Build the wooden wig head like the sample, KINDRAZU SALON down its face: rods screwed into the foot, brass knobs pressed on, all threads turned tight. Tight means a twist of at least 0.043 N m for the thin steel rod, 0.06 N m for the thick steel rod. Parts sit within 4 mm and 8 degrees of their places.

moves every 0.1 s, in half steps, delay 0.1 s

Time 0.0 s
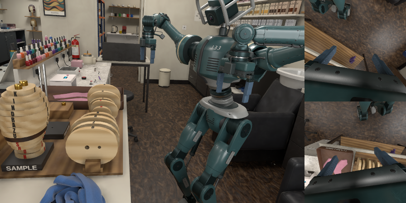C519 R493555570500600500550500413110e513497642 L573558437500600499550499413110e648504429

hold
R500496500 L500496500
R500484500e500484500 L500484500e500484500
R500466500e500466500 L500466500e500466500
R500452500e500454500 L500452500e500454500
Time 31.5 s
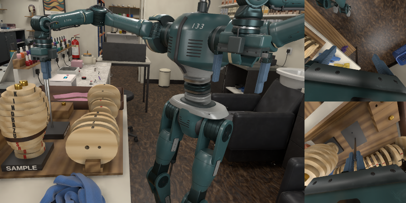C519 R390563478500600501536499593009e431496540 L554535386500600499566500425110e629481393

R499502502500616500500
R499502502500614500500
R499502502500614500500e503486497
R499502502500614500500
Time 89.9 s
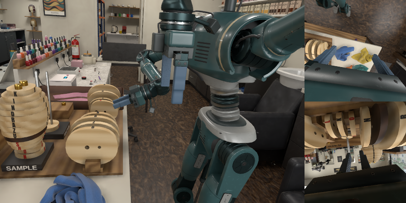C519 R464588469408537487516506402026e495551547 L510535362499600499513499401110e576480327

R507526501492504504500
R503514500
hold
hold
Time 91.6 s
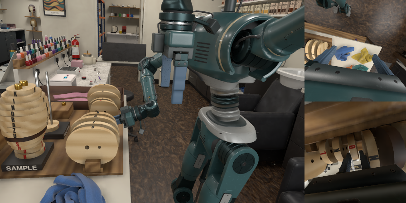C519 R451609467407534487514500401026e495556541 L510535362499600499513499401110e576481327

hold
hold
R500500500500500500474
hold
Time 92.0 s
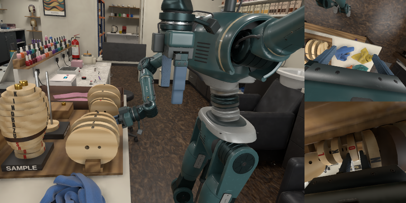C519 R450609467407534487514500401018e495556541 L510535362499600499513499401110e576481327

hold
hold
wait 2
R500488500
R500470500e492484506
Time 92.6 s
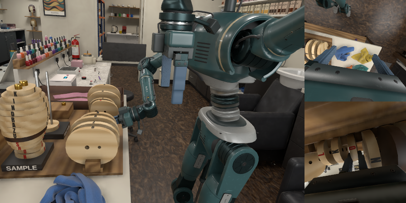C519 R450609467407534487514500401016e495556541 L510535362499600499513499401110e576481327

R500442500e487472512
R500418500e484464518
R500396500e485458521
R497388500502500501500e483454517
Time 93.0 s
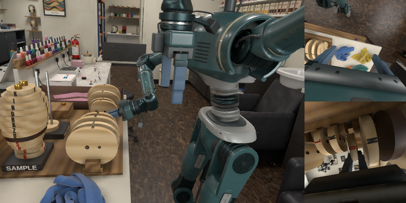C519 R450595467407535487514500401016e492549545 L510535362499600499513499401110e576481327

R487392500512500502500e478452508
R473404501523500504500e473450495
R453422502539500507500e467448483
R438436502552500507500e464444472
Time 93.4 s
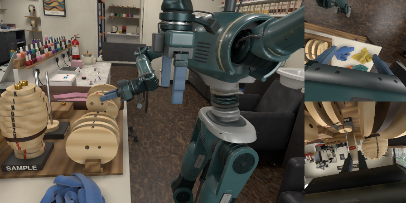C519 R447574467406534491514512402016e487538545 L510535362499600499513499401110e576481327

R428446505560500506500e464442465
R426448503563500509500
R425450505566500509500
R424448503566500509500
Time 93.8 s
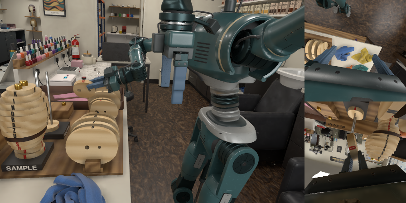C519 R432563468404529505512553416016e480527537 L510535362499600499513499401110e576481327

R422448502566500509500e478444461
R425450502566500509500e481442458
R422450502566500509500
R424456503562500508500
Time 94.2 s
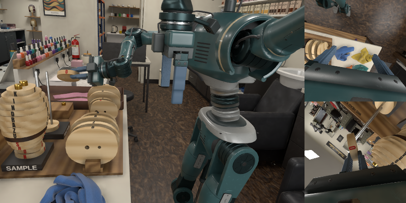C519 R415552468403517517506587451016e476516529 L510535362499600499513499401110e576480327

R420468505557500507500
R420484508549500504500
R423500508537500505500e494494466
R433510508527500505500e495502469
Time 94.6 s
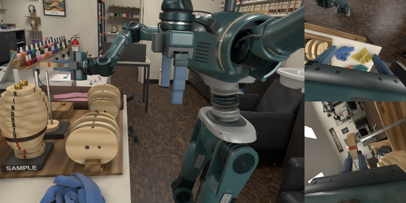C519 R396546470402503521501600491016e475512521 L510535362499600499513499401110e576481327

R451512506517500501500
R469512505511500499500
hold
R497504500
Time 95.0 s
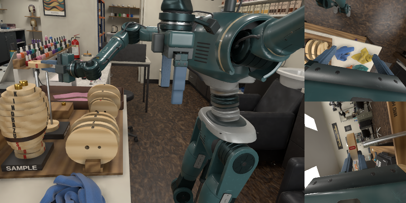C519 R389548471402500522500600500016e474514518 L510535362499600499513499401110e576481327

R500500500
hold
hold
R502502501500498500500
R502504504
